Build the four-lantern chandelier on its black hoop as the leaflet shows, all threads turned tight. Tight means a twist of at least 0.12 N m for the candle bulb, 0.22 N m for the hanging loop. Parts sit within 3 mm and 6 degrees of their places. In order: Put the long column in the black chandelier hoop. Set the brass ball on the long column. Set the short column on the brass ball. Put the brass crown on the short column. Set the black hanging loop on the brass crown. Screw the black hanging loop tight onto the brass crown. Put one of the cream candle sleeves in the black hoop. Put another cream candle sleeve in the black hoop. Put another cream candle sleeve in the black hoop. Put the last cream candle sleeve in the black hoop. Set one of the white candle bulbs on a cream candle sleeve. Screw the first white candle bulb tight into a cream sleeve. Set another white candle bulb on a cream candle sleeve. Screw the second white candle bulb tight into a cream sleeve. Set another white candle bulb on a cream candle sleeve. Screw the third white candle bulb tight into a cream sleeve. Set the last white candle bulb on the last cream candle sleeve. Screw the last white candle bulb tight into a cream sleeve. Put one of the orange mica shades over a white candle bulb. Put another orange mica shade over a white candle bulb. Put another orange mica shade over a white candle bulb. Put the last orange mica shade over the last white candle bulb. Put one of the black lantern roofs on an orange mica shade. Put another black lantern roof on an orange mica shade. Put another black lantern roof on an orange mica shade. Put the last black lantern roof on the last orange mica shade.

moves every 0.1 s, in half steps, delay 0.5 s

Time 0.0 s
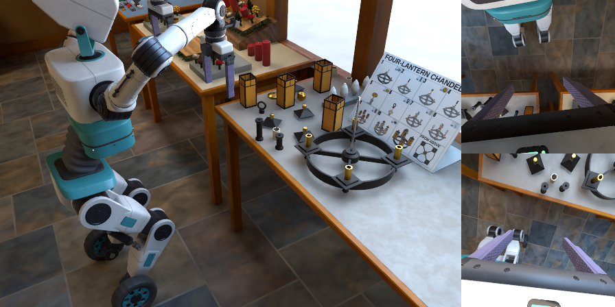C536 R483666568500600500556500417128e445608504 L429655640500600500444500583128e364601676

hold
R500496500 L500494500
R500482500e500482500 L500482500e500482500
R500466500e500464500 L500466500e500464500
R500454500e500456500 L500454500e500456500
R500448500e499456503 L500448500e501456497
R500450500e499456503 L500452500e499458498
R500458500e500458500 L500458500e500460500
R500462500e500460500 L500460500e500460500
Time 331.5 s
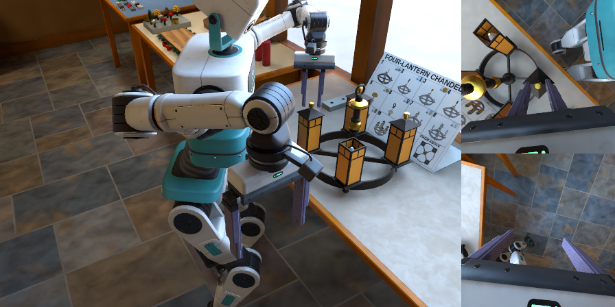C536 R513645380500600500416500446128e452601419 L560678555496598479401500517038e558628642

L472536588480504505500
L469554596484504503500
L468566598486502504500
L465572597489502505500
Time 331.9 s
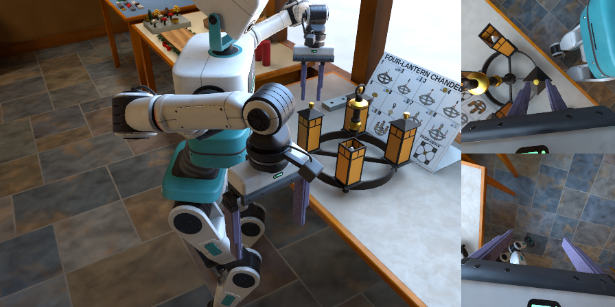C536 R513646380500600500416500446128e452601419 L559673559495595470402500519038e549632654

L462574594493500503500
L458576592494500501500e363492512
L455576591494500501500
L455576589492498501500
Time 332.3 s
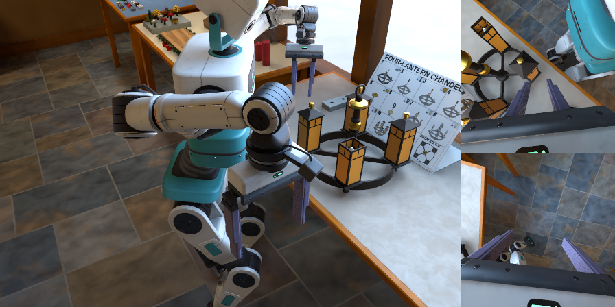C536 R513645380500600500416500446128e452601419 L553682579491590456402501521044e518640673

L455572580493498503500
L458562567495498502500
L467546552498498501500
L478528534500498500500
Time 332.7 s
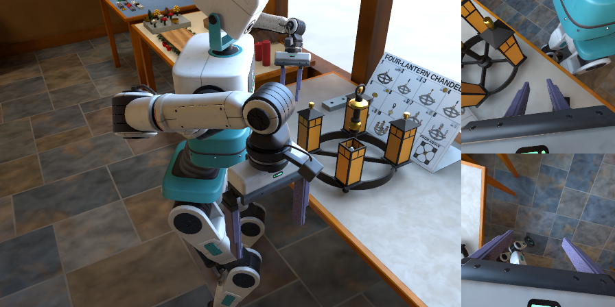C536 R513646380500600500416500446128e452601419 L544698599489586450402500521044e487638676

L488514517500500500500
hold
hold
L500500500
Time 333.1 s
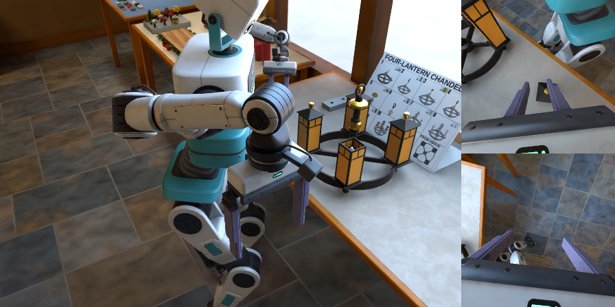C536 R513645380500600500416500446128e452601419 L535713615489582444402500519044e472635673

hold
L498508496
L498524490
L499532487
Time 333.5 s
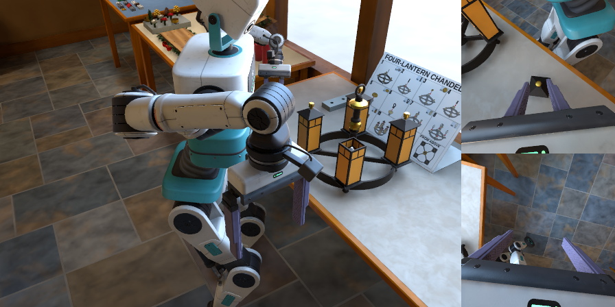C536 R513645380500600500416500446128e452601419 L532716619490582444402500519044e471634673

L499532487
L498524490500500500460
L499512494500500500460e505506502
L502504499500500500460e498508501
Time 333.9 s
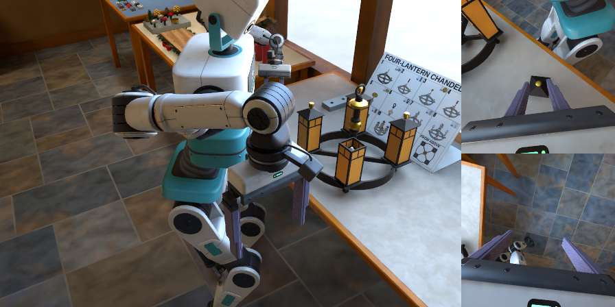C536 R513645380500600500416500446128e452601419 L532717618489582444402500519044e472634673

L500500500500500500460
hold
hold
hold
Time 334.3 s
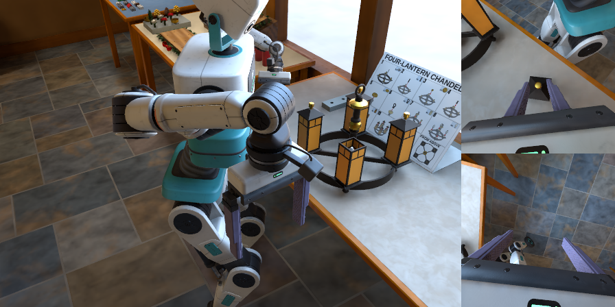C536 R513645380500600500416500446128e452601419 L532723616489582444402500519044e475635674

hold
L502480499500498500500
L507456497500494500500
L519430485500488500500
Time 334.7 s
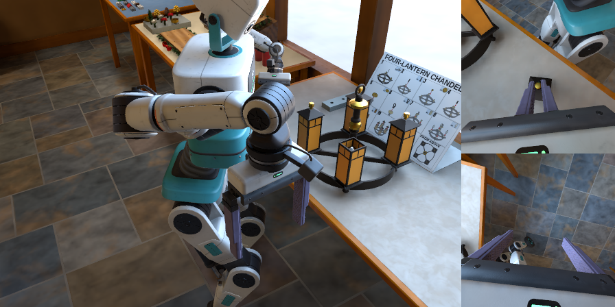C536 R513645380500600500416500446128e453601419 L532723615489582444402500519016e475635674

L531408471500484500500
L541396459500484500500
L546392451498484501500e522518510
L549392443498484501500
L549394438497482499500
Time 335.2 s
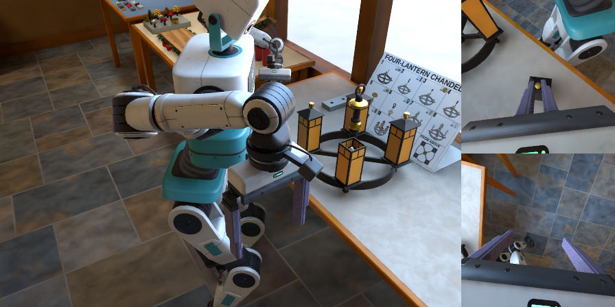C536 R513645380500600500416500446128e453601419 L534715614492582444401500514017e471634673

L550398431497482499500
L550400427497484499500
L549406419496484500500
L545412411496482500500
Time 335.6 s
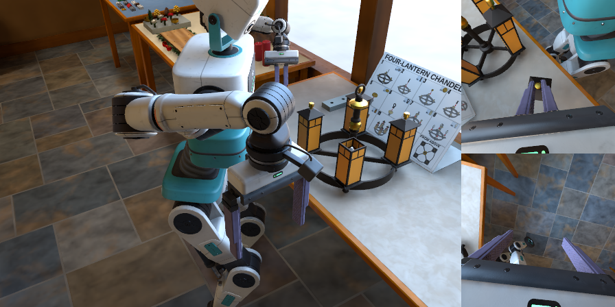C536 R513645380500600500416500446128e452601419 L543691604499583444400500502017e476637674

L542422400497482499500
L538434390497482499500e659486450
L533450384497482499500e647474433
L529464379497480499500e632462418
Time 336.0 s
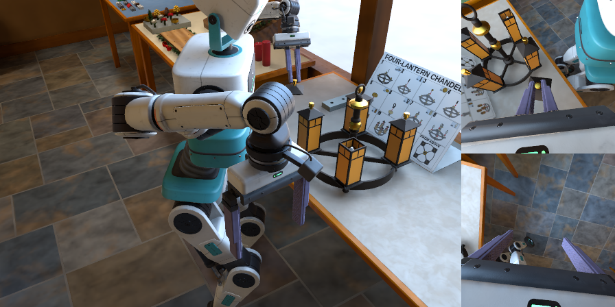C536 R513645380500600500416500446128e452601419 L553670589506583444401500489017e499638677

L529482375497478499500e616458408
L533500375497476499500
L542522384498472501500
L552538397497470499500
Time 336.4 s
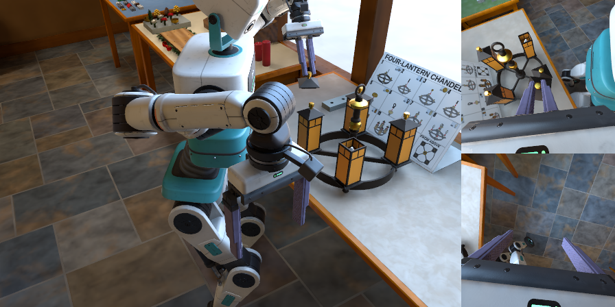C536 R513646380500600500416500446128e452601419 L562656566514582445403500476016e533636666

L560550424497468499500
L564558451497468499500
L564556477497472499500
L559550495499476498500
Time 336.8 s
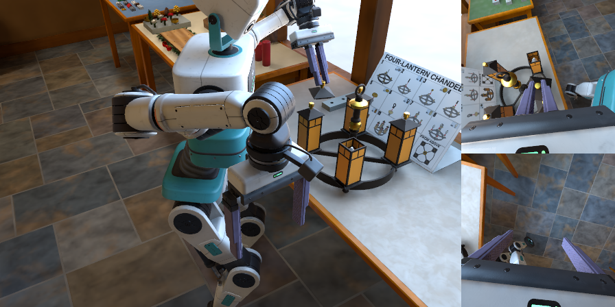C536 R513646380500600500416500446128e452601419 L569655539523583449409500459016e556627644

L544536504500482500500
L528524505500488500500
L513512505
hold
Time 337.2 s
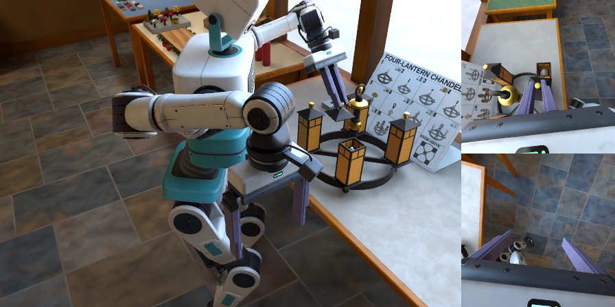C536 R513646380500600500416500446128e452601419 L582667527534582454421500439016e564629631

hold
L500500500
L501500497
L498500486
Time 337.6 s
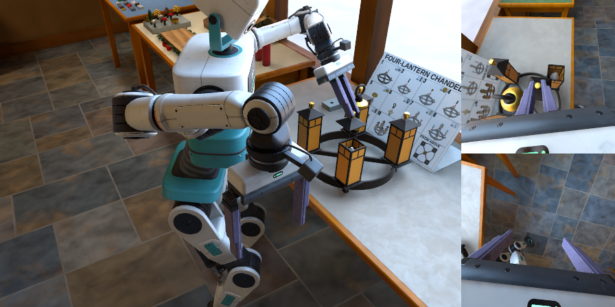C536 R513645380500600500416500446128e452601419 L589672527539582458427500432017e565631630

L494500472
L492500453
L491500436e518484433
L490500430e516482433
L489502437
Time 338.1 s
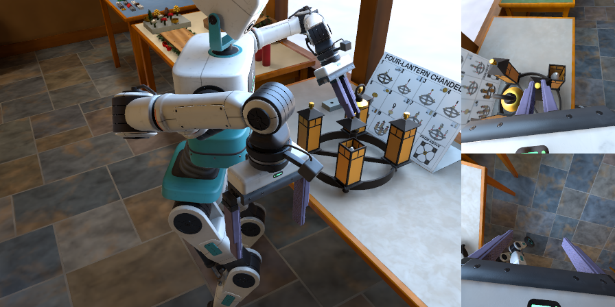C536 R513645380500600500416500446128e452601419 L589672527539582458427500432017e566631628

L492508458
L496512477
L498510490
L499508498
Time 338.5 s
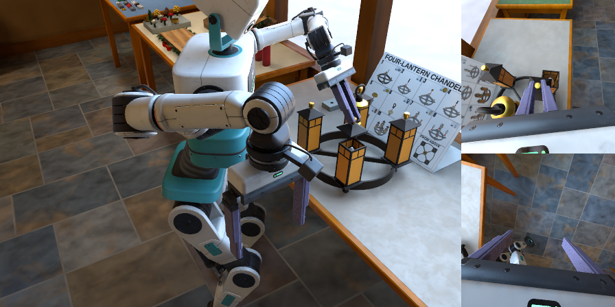C536 R513646380500600500416500446128e452601419 L587672515539582458427500432016e569628616

L500510500
L500512500
L500512500
L500510500
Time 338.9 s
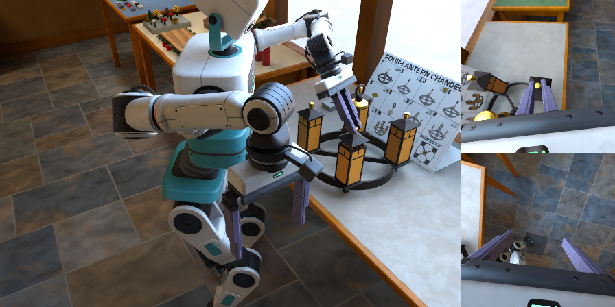C536 R513646380500600500416500446128e452601419 L586674507539582458427500432017e570629609

hold
hold
L500500500500500500522
hold
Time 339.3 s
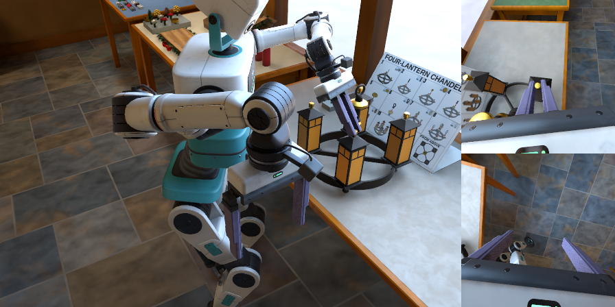C536 R513645380500600500416500446128e452601419 L585677507539582458427500432017e571630609

hold
hold
hold
hold
L499498503
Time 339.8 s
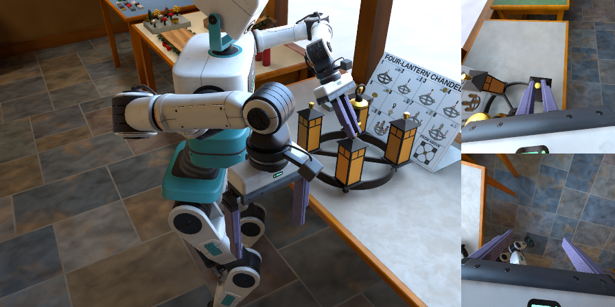C536 R513646380500600500416500446128e452601419 L585678507539582458427500432017e571630609

L496488506501498502500
L491476515503496501500
L483470534503490503500
L476468559505484506500
L470468588508480507500
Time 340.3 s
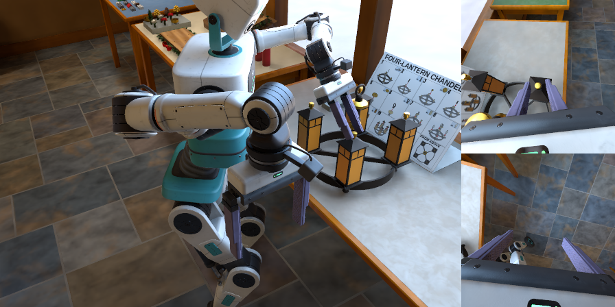C536 R513646380500600500416500446128e452601419 L585677507539582458427500432039e571630610

L466468610509478509500
L465472621509478509500
L466478628509480511540
L470484628508480512540e453490594
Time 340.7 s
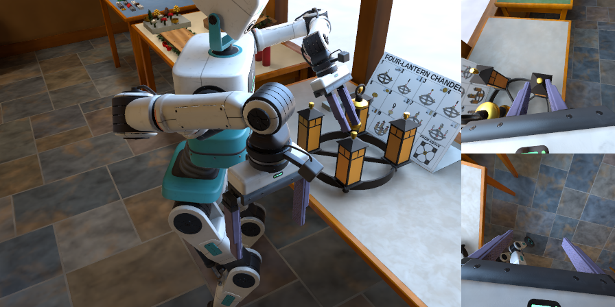C536 R513646380500600500416500446128e452601419 L582671515540584463432500427039e569626613

L475488630508480512540
L481494632508480512540
L485502632508480512520
L492510631507480510500
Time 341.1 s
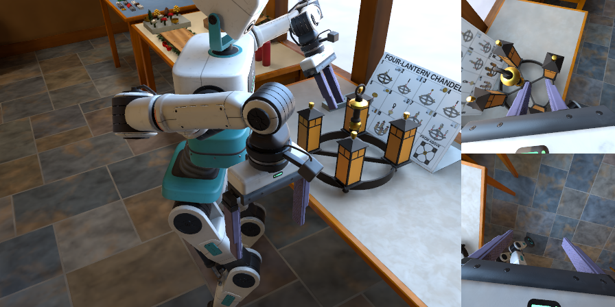C536 R513646380500600500416500446128e452601419 L575665540539588473444500417039e563622630

L496516631507480510500
L497520633505480511500
L498522631504480509500
L497526629504480509500
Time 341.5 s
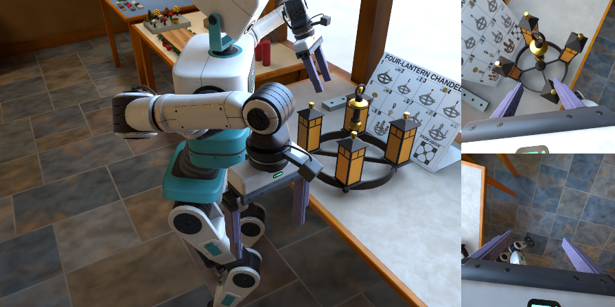C536 R513645380500600500416500446128e453601419 L570664568535592483457499410079e549625652

L497528629504480509500
L493528629503478507500
L488528624502478505500
L486524610503480503500
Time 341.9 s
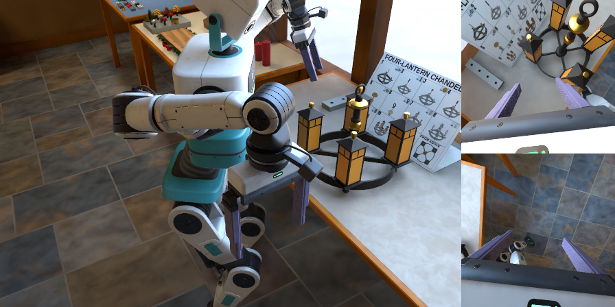C536 R513645380500600500416500446128e453601419 L570668597531594490471499404090e527634669

Re500498500 L488518589503482503500e433516502
L491512557501488502500
L495506533503492501500
L496504515503496501500
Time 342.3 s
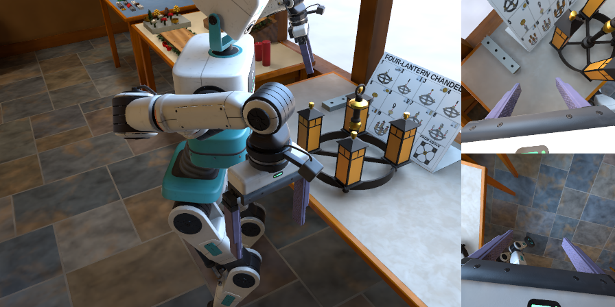C536 R513645380500600500416500446128e453601419 L568674624527596495486499401090e502640676

hold
hold
hold
hold
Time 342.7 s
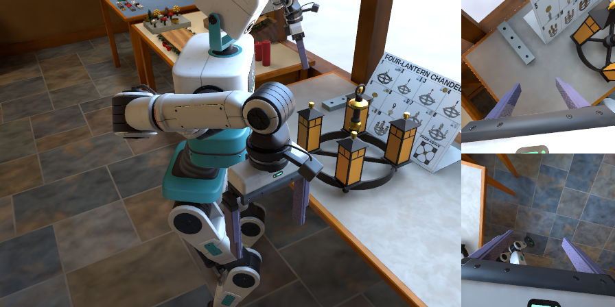C536 R513645380500600500416500446128e452601419 L566677638526597498495500400090e491642677

hold
hold
hold
hold
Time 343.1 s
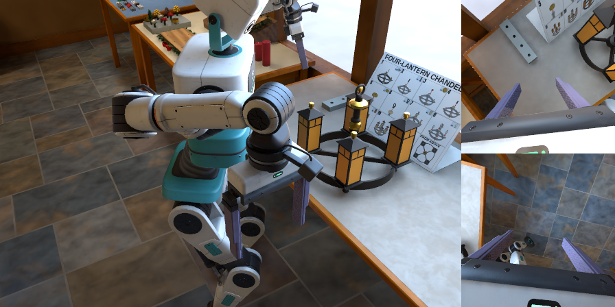C536 R513645380500600500416500446128e452601419 L566677639526597499496500400090e491642677

hold
hold
hold
hold
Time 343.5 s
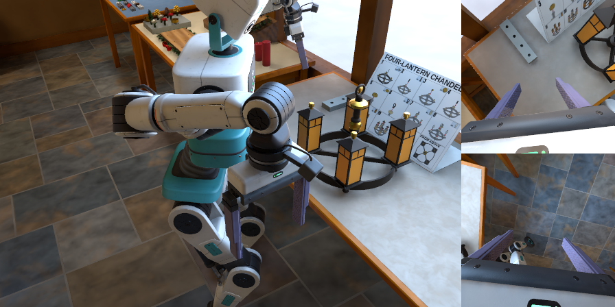C536 R513645380500600500416500446128e452601419 L566677639526597499496500400090e491642677

hold
hold
hold
hold
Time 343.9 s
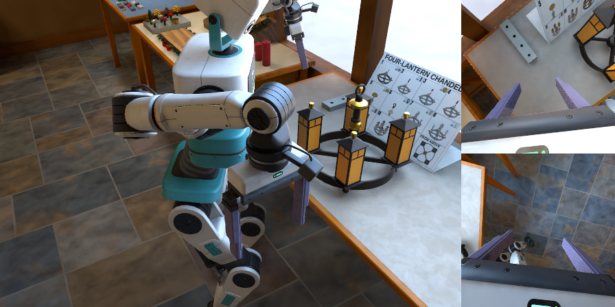C536 R513645380500600500416500446128e452601419 L566677639526597499496500400090e491642677

done
